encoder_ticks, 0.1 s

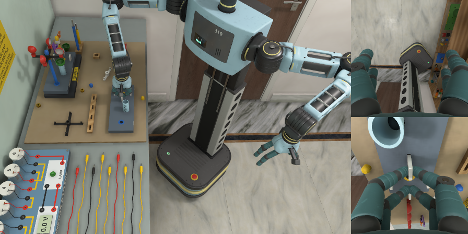R joints 89 54 -120 114 -103 75 -75, 375 -259 80, -10 -19 -98, 75 -66 5, 0, tips 19 -7 131, 19 9 131, -19 5 130, -19 -5 130. L joints 74 124 -79 130 -85 82 -33, 251 470 239, 0 0 -100, 77 -64 0, 112, tips 19 66 131, 19 -66 131, -19 -66 131, -19 66 131. Torso joints 819. Base. Camera 941 525 1139, -48 -38 -79, -70 71 8
3062,2663,688,3341,871,2905,1192,0,19,-7,131,19,9,131,-19,5,130,-19,-5,130,2894,3457,1144,3533,1083,2985,1673,112,19,66,131,19,-66,131,-19,-66,131,-19,66,131,819,0,0,2048

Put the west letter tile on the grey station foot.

3057,2659,687,3336,867,2900,1192,0,19,7,124,19,-14,119,-19,-13,119,-19,13,119,2894,3457,1144,3533,1083,2985,1673,112,19,66,131,19,-66,131,-19,-66,131,-19,66,131,819,0,0,2048
